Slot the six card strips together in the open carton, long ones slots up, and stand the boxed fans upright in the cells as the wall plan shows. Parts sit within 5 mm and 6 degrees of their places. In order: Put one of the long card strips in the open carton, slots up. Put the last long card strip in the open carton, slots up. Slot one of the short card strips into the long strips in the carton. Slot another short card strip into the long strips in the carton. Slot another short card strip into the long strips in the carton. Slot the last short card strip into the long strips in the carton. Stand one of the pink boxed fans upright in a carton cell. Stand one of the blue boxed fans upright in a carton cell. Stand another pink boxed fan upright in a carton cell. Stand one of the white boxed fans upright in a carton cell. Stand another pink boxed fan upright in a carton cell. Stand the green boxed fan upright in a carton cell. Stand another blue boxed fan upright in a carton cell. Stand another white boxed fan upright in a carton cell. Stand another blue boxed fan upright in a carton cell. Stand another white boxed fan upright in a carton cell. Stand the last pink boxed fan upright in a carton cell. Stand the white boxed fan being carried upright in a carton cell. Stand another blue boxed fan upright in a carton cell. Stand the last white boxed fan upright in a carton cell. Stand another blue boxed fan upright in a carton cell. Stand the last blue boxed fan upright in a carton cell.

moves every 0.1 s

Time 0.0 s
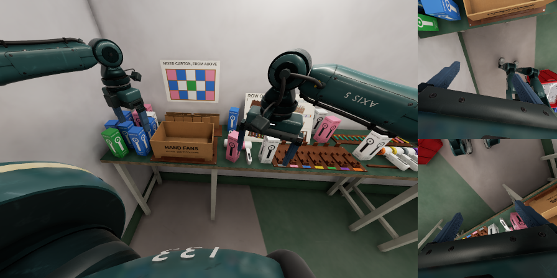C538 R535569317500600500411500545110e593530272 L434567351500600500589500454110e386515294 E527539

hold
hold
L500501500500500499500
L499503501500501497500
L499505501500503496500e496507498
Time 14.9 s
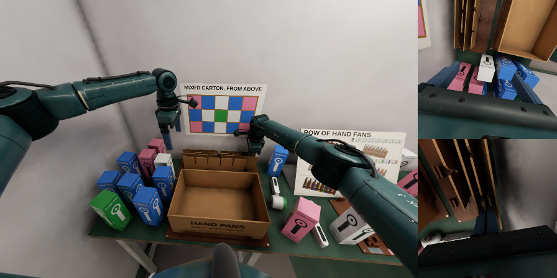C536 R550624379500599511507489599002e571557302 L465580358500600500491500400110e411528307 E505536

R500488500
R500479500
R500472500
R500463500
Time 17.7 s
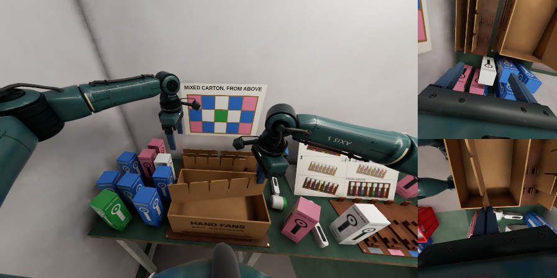C536 R539593318499600500490500599002e607546286 L468583360500600500491500400090e414530309 E505536

R501516493500506500500 L519522511502499500460
R501516489500510500500 L519524512502499500460
R500516488500510500500 L519524512502499500460
R500516490500509500500e504505496 L520524512502500500461
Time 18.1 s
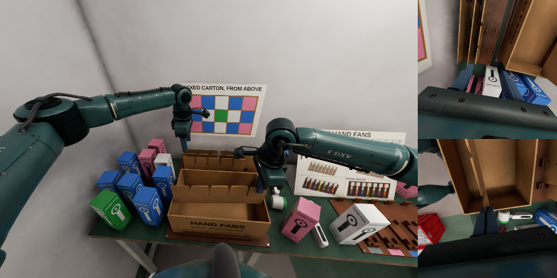C536 R539601314499600500502500600002e609549284 L477593365500600503493503400054e422535312 E505536

R500522494501505500500e504506496 L520524511502500500500
R500528497502501500500 L520524511502499500500
R499532497503500500500 L519523511
R499533498504500500500 L517521511502500500500
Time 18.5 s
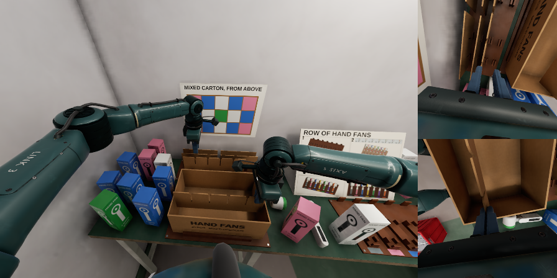C536 R539612312499600503507497600002e609554283 L485604370500600505493504400024e433541315 E505536

R500528498 L513515508
R500521499502500500500 L508509504
R500515500 L504504502
R500510500
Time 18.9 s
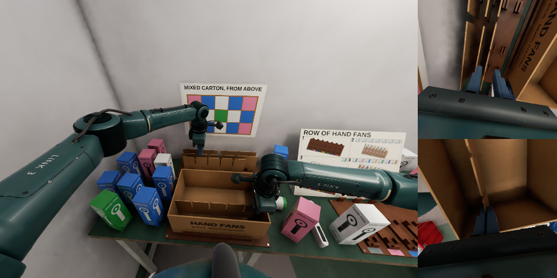C536 R539622312499600506507494600002e609559282 L490609373500600506493506400024e439544315 E505536

hold
R500501500
L500500501500499500500
hold
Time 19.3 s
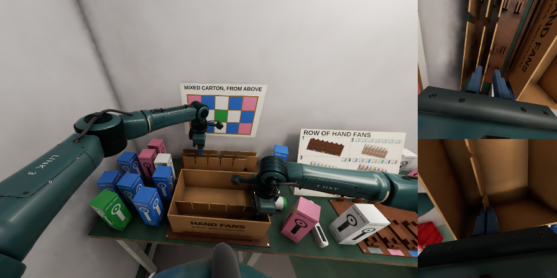C536 R539623312499600506507494600002e609559282 L490609373500600506494506400024e439544315 E505536

L500500500
R500501500500500500540 L500501500500500500493
R500501500500500500540 L500503500
R500501500500500500540 L500507500
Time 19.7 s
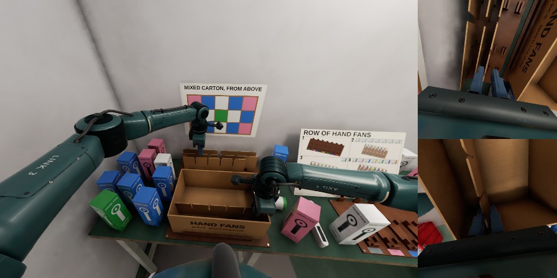C536 R539624312499600506507494600018e609559281 L490610373500600506494506400017e439545315 E505536

R500500500500500500540 L500512500e502503500
L500516501
L501514501501501499500
L500509500
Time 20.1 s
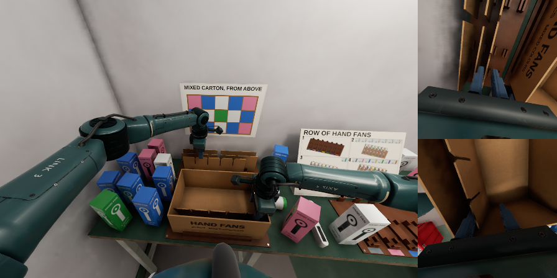C536 R539624312499600506507494600053e609559281 L490616373501600507493507400017e440547315 E505536

R500499502499500500500 L499504500500500500500
R501500504
R501500505498500500500
R500500505497500500500
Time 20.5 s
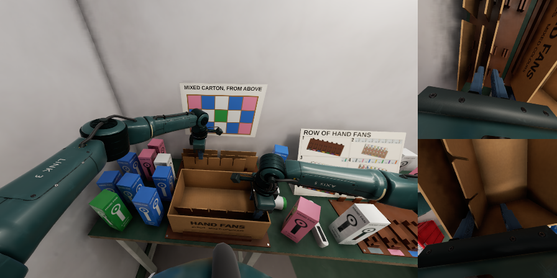C536 R539623313499600504507496600053e608559282 L490616373500600507494507400017e440548315 E505536

R500500506498500500500
R501500506498500500500
R501500505498500500500 L500503500
R500500505 L500508501
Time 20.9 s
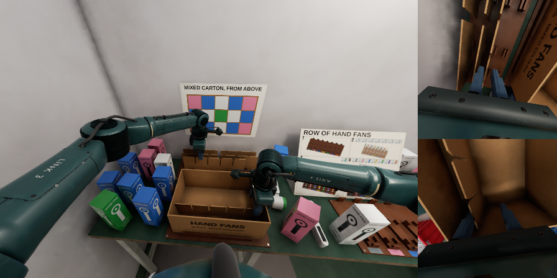C536 R539623316499600501507499600053e607559283 L490617373501600507494507400017e440548315 E505536

R500500503499500500500 L500513501
L500515501500500500483
R500500500 L500513501
L501509500
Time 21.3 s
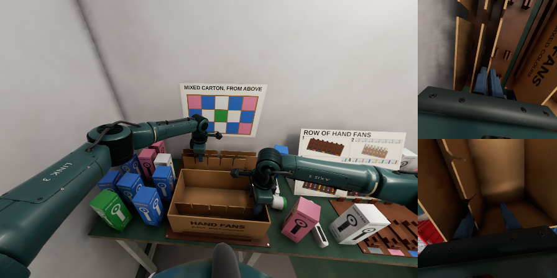C536 R539623316499600500507500600053e607559284 L490623374500600507494507400004e442551315 E505536

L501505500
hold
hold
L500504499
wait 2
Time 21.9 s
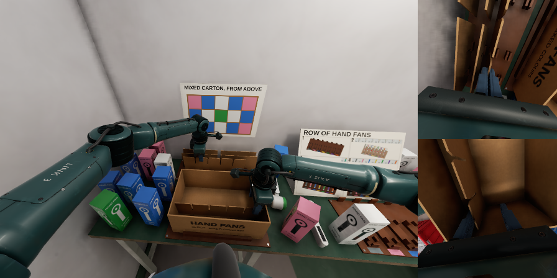C536 R539623316499600500507500600053e607559284 L490623374501600507494507400002e442552315 E505536

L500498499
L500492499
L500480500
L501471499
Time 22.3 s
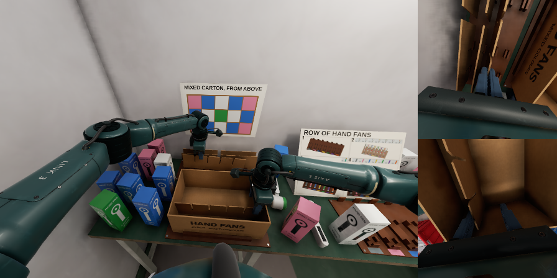C536 R539623316499600500507500600053e607559283 L490617374501600507493507400003e441550315 E505536

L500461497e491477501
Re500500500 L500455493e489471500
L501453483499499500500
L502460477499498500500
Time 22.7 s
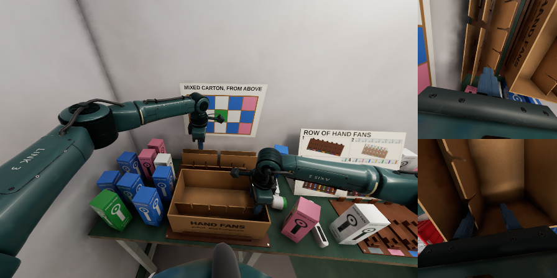C536 R539623316499600500507500600053e607559284 L490598368501600507495507400000e435538315 E505536

L501479485
hold
hold
L500504499500500500530
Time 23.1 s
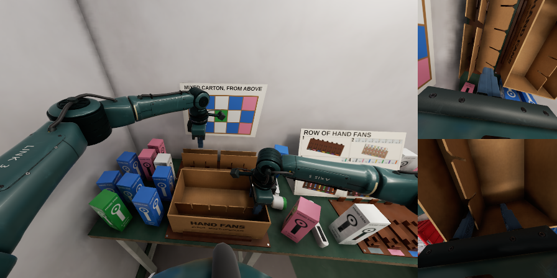C536 R539623316499600500507500600053e607559283 L490595366500600506495506400000e433536314 E505536

L499509497501500500500
L498519495502501500500
L497527494502501500500
L496532492502501500500
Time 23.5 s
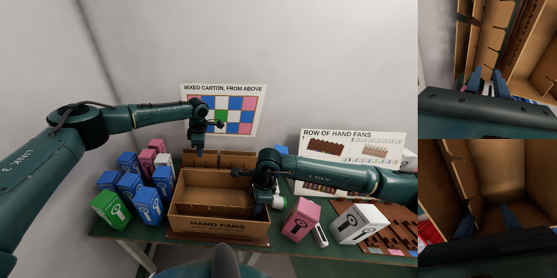C536 R539623316499600500507500600053e607559284 L489604364500600509494509401029e430539314 E505536

L496532491503501500500
L497531491503502500500
L497529493e494511498
L498521495501501499500e496506499
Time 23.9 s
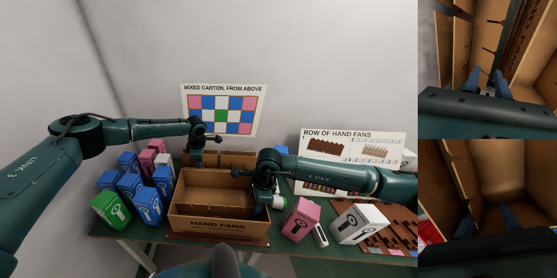C536 R539623316499600500507500600053e607559284 L488617360501599512492512401030e427545313 E505536

L499513497
L499505498501500500500
hold
hold
L500500501
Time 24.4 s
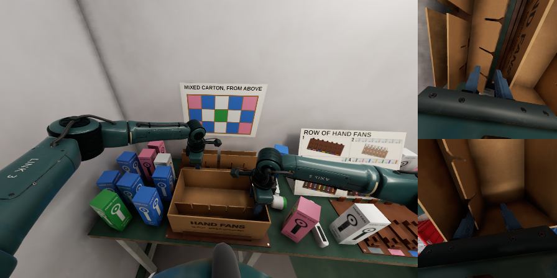C536 R539623316499600500507500600053e607559284 L487619359501599514492514401030e426546313 E505536

L500501501
L500504501
L500507502
L500511503
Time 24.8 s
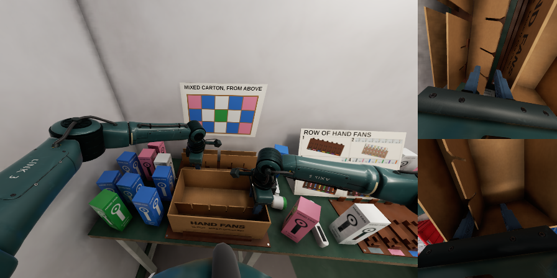C536 R539623316499600500507500600053e607559284 L487621360501599514492514401030e426547313 E505536

L501515504
L500515504
L500514502
L500512501
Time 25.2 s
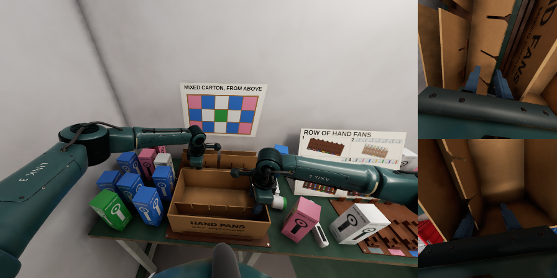C536 R539623316499600500507500600053e607559284 L488627361501599513492513401030e428551313 E505536

L500508502
L500503504
L501500505501500500500
L501497505503500500500
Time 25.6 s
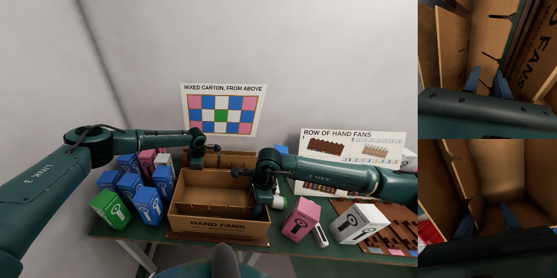C536 R539623316499600500507500600053e607559284 L488629363501599514492514401030e429552313 E505536

L500495506504500500500
L500495507505500500500
L501495507505500499500
L501495507505500499500
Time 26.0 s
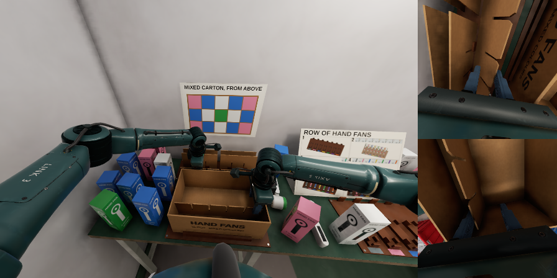C536 R539623316499600500507500600053e607559284 L488627366502598521492521402030e429551313 E505536

L500495509505500500500
L500496509505500500500
L501496509505500500500
L501497508504500500500
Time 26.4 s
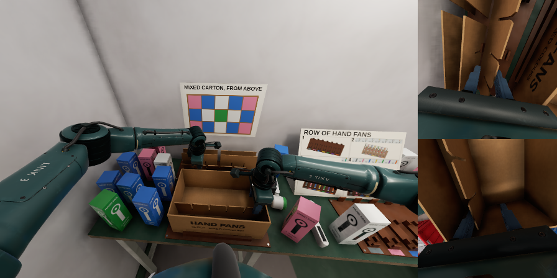C536 R539623316499600500507500600053e607559284 L488625370502596528492528404030e428550313 E505536

L501498507503500499500
L500499504e500496500
hold
hold
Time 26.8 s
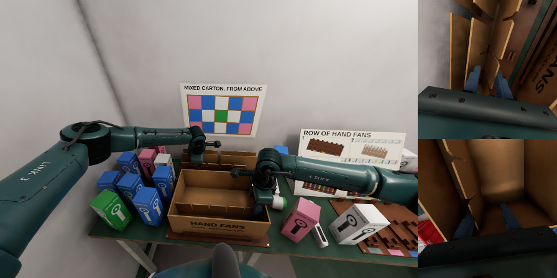C536 R539624316499600500507500600053e607559284 L488625372503595531493531405030e429549314 E505536

hold
L500500499500500501470
L500500499
hold
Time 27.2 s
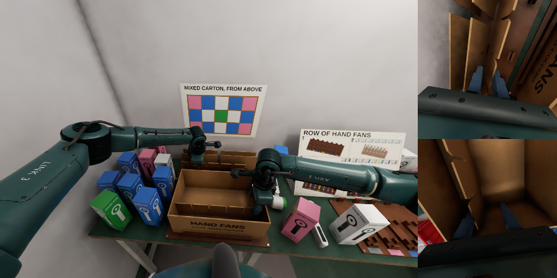C536 R539624316499600500507500600053e607559284 L488625371502595531492531405016e429549314 E505536

hold
hold
hold
hold
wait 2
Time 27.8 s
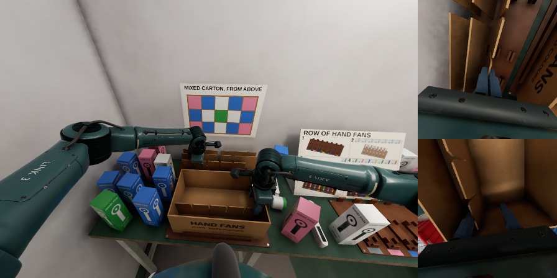C536 R539624316499600500507500600053e607559284 L488625371502595531492531405002e429549314 E505536

L500495500
L500489500
L500480500
L500472500
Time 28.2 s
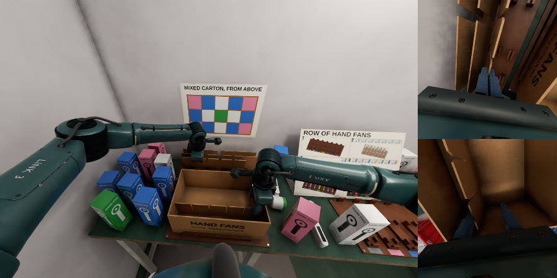C536 R539624316499600500507500600053e607559283 L488619371502595531492531405002e428547314 E505536

L500462499
L501455495
L502453486498499500500e491474497
L503457475496498500500e491473496
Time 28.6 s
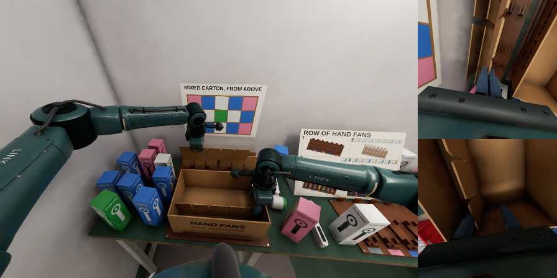C536 R539624316499600500507500600053e607559283 L489599367502596529493529405002e425537313 E505536

L505465464491496500500e493479496
L505474455486494500500e496485497
L506482451486493500500e498489498
L506486450487493500500e497493498
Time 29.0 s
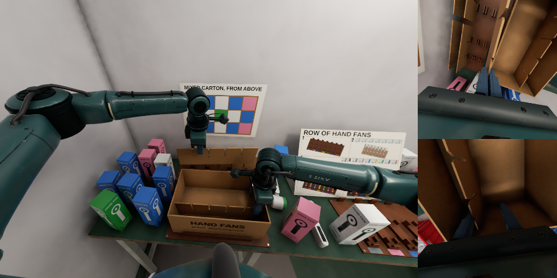C536 R539624316499600500507500600053e607559283 L491588347500599513502513401002e422530312 E505536

L505490455488494500500e496496498
L505493464490495499500e498498499
L504503476493497499500e499501500
L502511486496499500500
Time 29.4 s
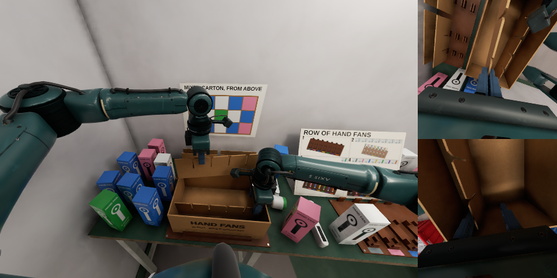C536 R539623316499600500507500600053e607559284 L493587333500600500507500400002e421529311 E505536

L501512493
L500509498
L500505500
hold
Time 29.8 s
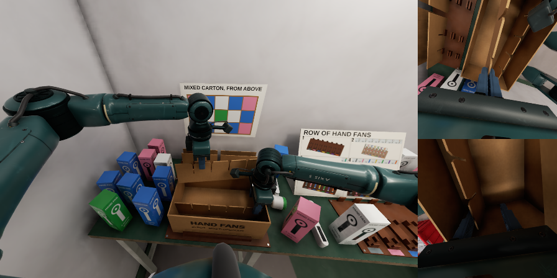C536 R539623316499600500507500600053e607559284 L493590332500600499508499400002e421530311 E505536

hold
L500505500
L500512500
L500520500
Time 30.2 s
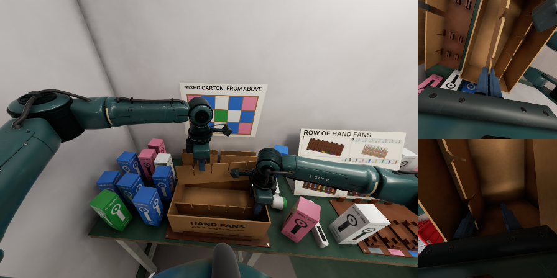C536 R539623316499600500507500600053e607559284 L493594332500600499508499400002e421532312 E505536

L500526500
L500530500
L500530500
L500526500501503500500
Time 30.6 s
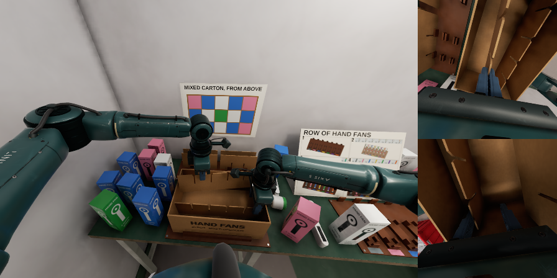C536 R539623316499600500507500600053e607559283 L493607332500600499507499400002e422538312 E505536

L500523501501506500500
L500521502500508499500e502508501
L500520502500509500500
L500519500500507500500
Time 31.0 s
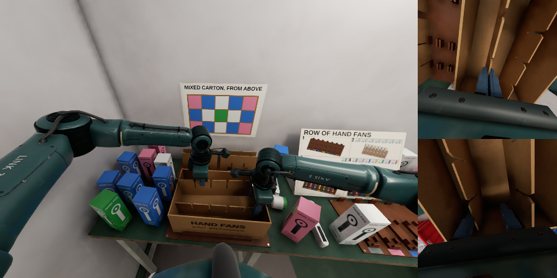C536 R539623316499600500507500600053e607559284 L492616333500600500495500400002e423542313 E505536

L501517499500505500500
L501514498501503500500
L501512496502501500500
L501509495504500500500
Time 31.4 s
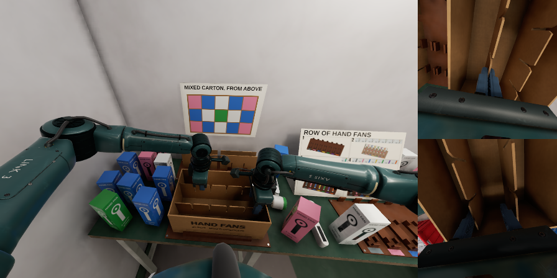C536 R539623316499600500507500600053e607559284 L492621332500600502492502400002e423546313 E505536

L501506495506500499500
L501504495506500499500
L501503495504500499500
hold
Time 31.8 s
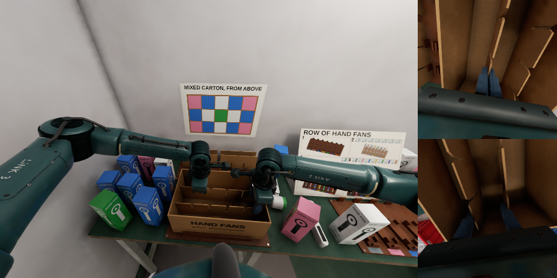C536 R539623316499600500507500600053e607559284 L492623331500599511492510401002e422546312 E505536

L501502499
hold
hold
L501502499500500499522
hold
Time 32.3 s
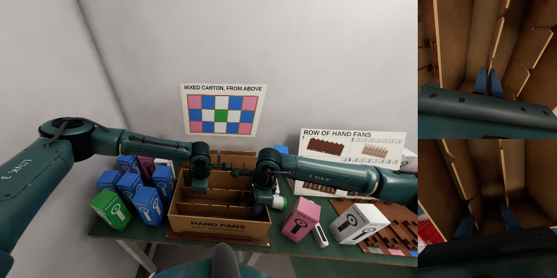C536 R539623316499600500507500600053e607559284 L492623330500599511492511401011e422546312 E505536

hold
hold
hold
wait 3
L500497500
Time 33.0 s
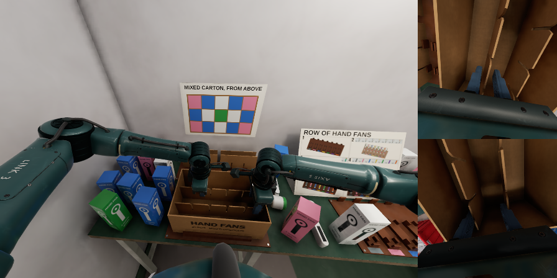C536 R539623316499600500507500600053e607559284 L492623330501599510492510401024e422546312 E505536

L500491500
L499483499
Re500500500 L498475497e495484499
L493470490501499502500e494479498
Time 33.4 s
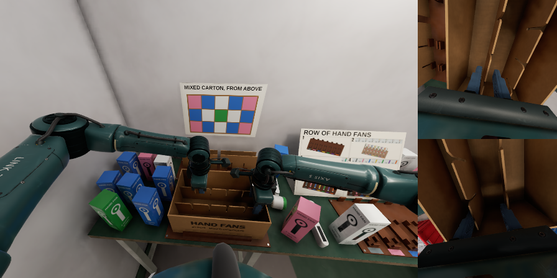C536 R539623316499600500507500600053e607559284 L492616330501599511492511401024e420542312 E505536

L486467480503499506500
L483470485504499508500
L485475507504499508500
L490481530503499506500
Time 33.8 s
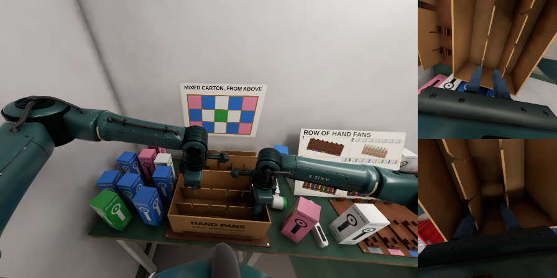C536 R539623316499600500507500600053e607559284 L486603326491598516492516402024e418533311 E505536

L495487545502499504500
L497490552502499503500e512495503
L498491553502500503500e516496504
L498491553502500503500e520498505
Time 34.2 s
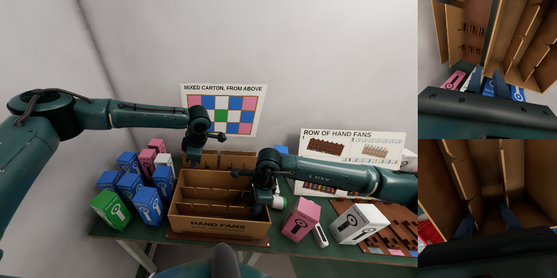C536 R539623316499600500507500600053e607559284 L484598347486597519492518402024e423531312 E505536

L498491554502500503500
L498496553502500503500
L498504549503499503500
L498515539
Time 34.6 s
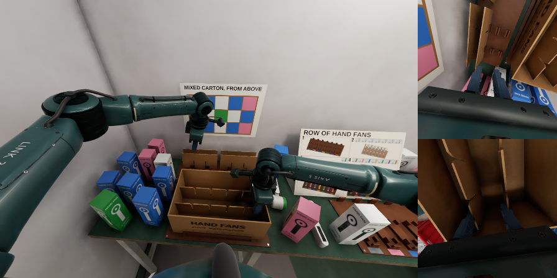C536 R539623316499600500507500600053e607559284 L483596370482596520493519402024e434533314 E505536

L499526525
L500528513501501501500
L500522505
L501513501501500500500
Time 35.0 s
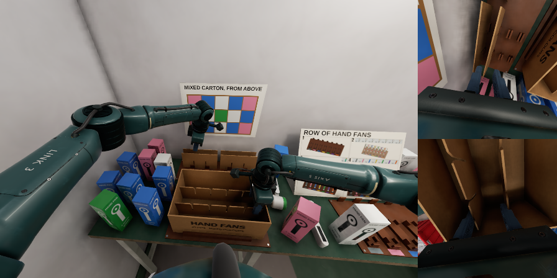C536 R539623316499600500507500600053e607559283 L483606377480596521492520402024e440540315 E505536

hold
hold
hold
L502504501500500500495
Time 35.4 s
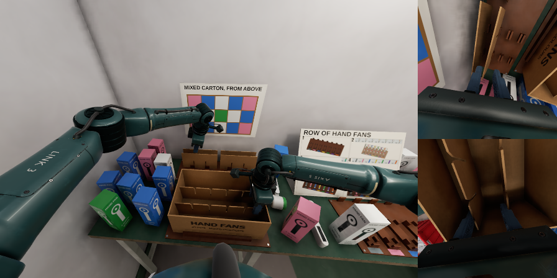C536 R539623316499600500507500600053e607559284 L483608377480596522492521402024e440541315 E505536

L505510502
L510519503e516509500
L511524504
L506524505
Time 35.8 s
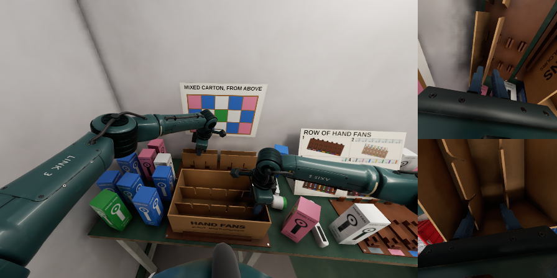C536 R539623316499600500507500600053e607559284 L487616379480596521492520402019e446545315 E505536

L500521504500500500481
L498517504
L498513503
L498509501
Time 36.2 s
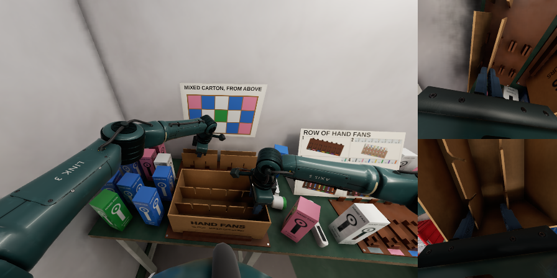C536 R539623317499600500507500600053e607559284 L487621381480596522492521402004e449550315 E505536

hold
hold
L499503500
L499496500
L499484501
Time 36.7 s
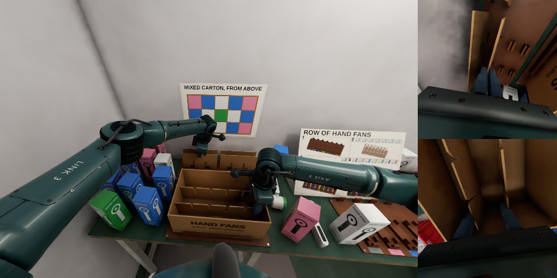C536 R539623316499600500507500600053e607559283 L487620380480596521492519402004e449549314 E505536

L499471501
L499459499e489473502
L499452495
L499451485
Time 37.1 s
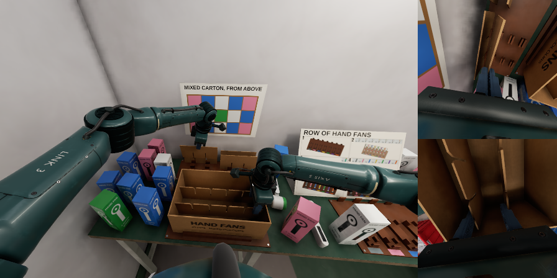C536 R539623316499600500507500600053e607559283 L486605379480596521492520402002e444540315 E505536

L498455477500499499500
L498467478499493499500
L499481481498486499500
L499490484497483499500e499491498
